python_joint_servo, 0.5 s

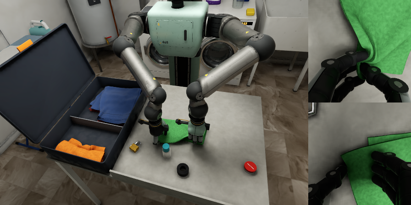R joints 99 -8 -126 59 -64 34 -21, 572 26 22, -15 -1 -99, -99 -1 15, 39, tips 0 -29 145, 23 27 147, 0 27 147, -23 27 146. L joints 104 31 -118 90 -72 17 145, 550 210 56, -11 0 -99, -99 3 11, 2, tips 0 9 144, 23 4 144, 0 -11 147, -23 4 143. Torso joints 686. Base. Camera 1106 271 853, -65 -30 -70, -32 94 -10
right.servo_j([1.726, -0.143, -2.207, 1.034, -1.118, 0.589, -0.360])
right.gripper.move(0.039)
right.move_thumb(0.000, -0.029, 0.145)
right.move_index(0.023, 0.027, 0.147)
right.move_middle(0.000, 0.027, 0.147)
right.move_ring(-0.023, 0.027, 0.146)
left.servo_j([1.808, 0.539, -2.066, 1.563, -1.260, 0.290, 2.537])
left.gripper.move(0.002)
left.move_thumb(0.000, 0.009, 0.144)
left.move_index(0.023, 0.004, 0.144)
left.move_middle(0.000, -0.011, 0.147)
left.move_ring(-0.023, 0.004, 0.143)
torso.move(0.686)
base.move(0.000, 0.000, 0.000)

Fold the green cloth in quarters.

right.servo_j([1.711, -0.169, -2.233, 0.977, -1.140, 0.669, -0.396])
right.gripper.move(0.025)
right.move_thumb(0.000, -0.023, 0.145)
right.move_index(0.023, 0.018, 0.147)
right.move_middle(0.000, 0.018, 0.147)
right.move_ring(-0.023, 0.020, 0.146)
left.servo_j([1.809, 0.538, -2.066, 1.562, -1.261, 0.291, 2.536])
left.gripper.move(0.000)
left.move_thumb(0.000, -0.013, 0.131)
left.move_index(0.023, 0.012, 0.140)
left.move_middle(0.000, 0.005, 0.140)
left.move_ring(-0.023, 0.009, 0.140)
